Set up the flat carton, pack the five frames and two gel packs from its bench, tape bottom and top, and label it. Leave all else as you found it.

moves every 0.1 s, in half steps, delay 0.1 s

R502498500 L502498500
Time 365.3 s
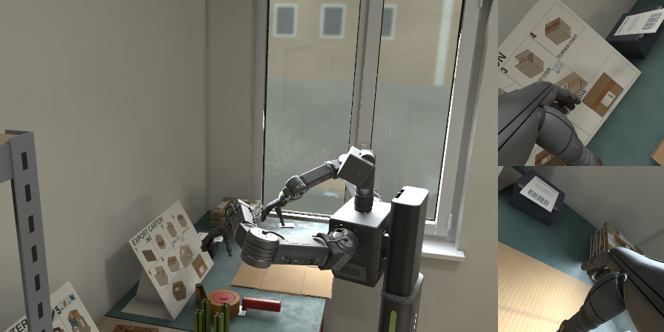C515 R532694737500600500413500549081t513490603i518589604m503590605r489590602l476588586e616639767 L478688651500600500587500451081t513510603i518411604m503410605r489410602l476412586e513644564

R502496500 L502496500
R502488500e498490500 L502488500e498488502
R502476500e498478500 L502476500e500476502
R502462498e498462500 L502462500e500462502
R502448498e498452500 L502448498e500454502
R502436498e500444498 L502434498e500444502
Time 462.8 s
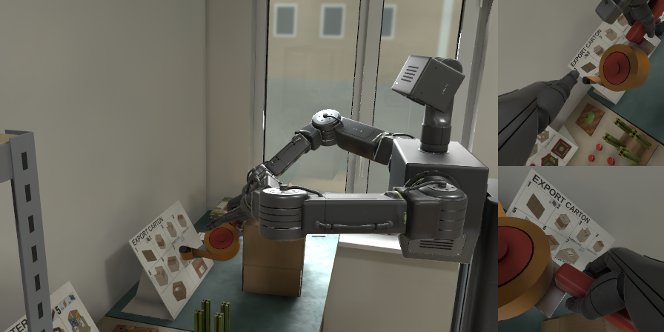C515 R494640614501599515419492559001t514527605i518547604m504534595r491531592l482535584e571565633 L495633554496600505584506446024t547413562i522381584m503371585r485379582l467398573e520579463

R474358536536460516500 L490500506506502504500
R476360540536462516500 L490500506504502506500
R476360544538464518500 L490500508504502506500
R478362550540466518500 L490500508506502506500
R480364554542470520500e546492522 L488500508506502506500
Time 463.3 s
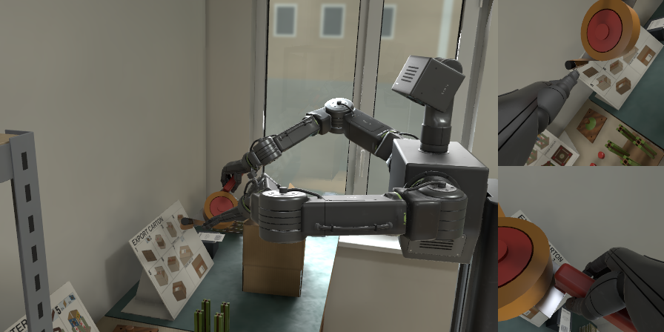C515 R487613623484591537409472530001t514527605i518547604m504534595r491531592l482535584e581558637 L492634556493599508583510445024t546413563i522381584m503371585r485379582l466398573e520581464

R482368558544472520500e544502522 L486500508506502506500
R484370562546474522500e544506522 L486500510506504506500
R486374568546474522500e542502518 L486500512506504506500
R488376574548476524500e542500516 L486500512506504508500
R490382580550476524500e538500514 L484502514508504508500
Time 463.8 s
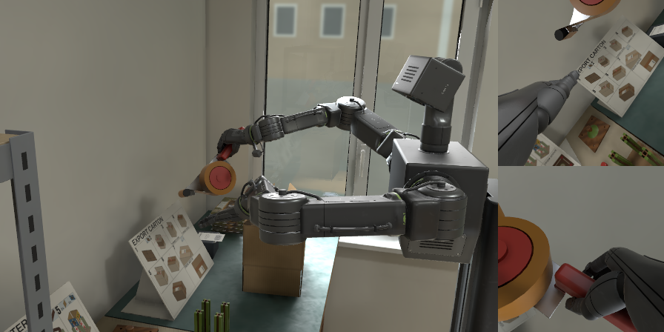C515 R482587636464573557411455501001t514527605i518547604m504534595r491531592l482535585e590558642 L489634558490599512581515443024t546413563i522381584m503371585r485379582l466398573e520582465

R490388586552478524500 L482504514508506510500
R490400592554478524500 L480504516508506510500
R488414598556478524500 L478506518508506510500
R488432590552480520500 L480506520508506510500
R490452576546484516500 L482506518508506510500
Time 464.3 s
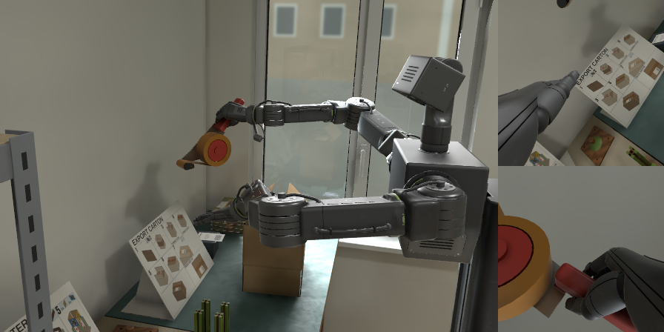C515 R478567655444542571421446470000t514527605i518547604m504534595r491531592l482535585e596561645 L484635562484597517578523442024t546413563i522381584m503371585r485379582l466398573e520585467

R496470552532488510500 L486504512
R500484528520492506500
R502490508
hold
hold
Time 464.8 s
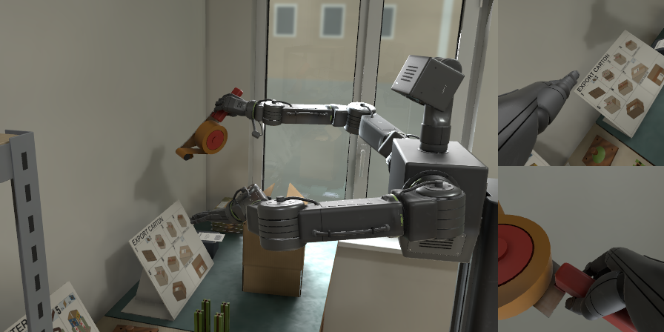C515 R477562664437526573427449455000t514527605i518546604m504534595r491531592l482535585e597563645 L482636565481596520576527440024t546413563i522381584m503371585r485379582l466398573e520587467

hold
hold
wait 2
R506494494 L504496494
R506492492
hold
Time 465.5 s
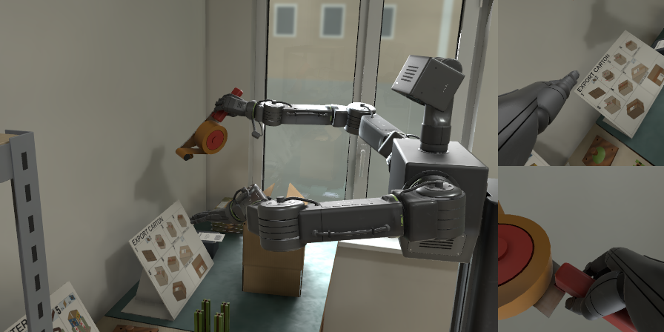C515 R477562664437526573427449455000t514527605i518546604m504534595r491531592l482535585e597563645 L482636565481596520576527440024t546413563i522381584m503371585r485379582l466398573e520587467

hold
R504496496
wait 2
B499498500
B495492500
B489482499
